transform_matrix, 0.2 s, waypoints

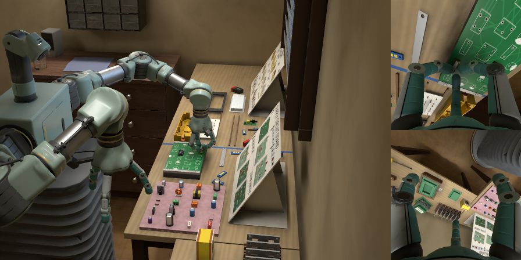R 386 -319 318, 0 0 -100, 0 100 0, 142, tips 0 -82 147, 71 41 147, -71 41 147. L 492 446 33, 0 1 -100, -56 -83 -1, 13, tips 0 14 133, 13 -7 133, -13 -7 132. Base. Camera 708 -1236 984, -12 88 -46, 99 14 0
right matrix: -1.000 0.000 -0.002 0.386 0.000 1.000 0.001 -0.319 0.002 0.001 -1.000 0.318; gripper: 0.142; thumb: 0.000 -0.082 0.147; index: 0.071 0.041 0.147; middle: -0.071 0.041 0.147
left matrix: 0.827 -0.562 -0.001 0.492 -0.562 -0.827 0.012 0.446 -0.008 -0.009 -1.000 0.033; gripper: 0.013; thumb: 0.000 0.014 0.133; index: 0.013 -0.007 0.133; middle: -0.013 -0.007 0.132
base: 0.000 0.000 0.000

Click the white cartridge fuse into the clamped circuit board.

right matrix: -1.000 0.000 -0.003 0.386 0.000 1.000 0.000 -0.318 0.003 0.000 -1.000 0.318
left matrix: 0.860 -0.511 -0.002 0.493 -0.511 -0.860 0.004 0.445 -0.003 -0.003 -1.000 0.039; gripper: 0.014; middle: -0.013 -0.007 0.133
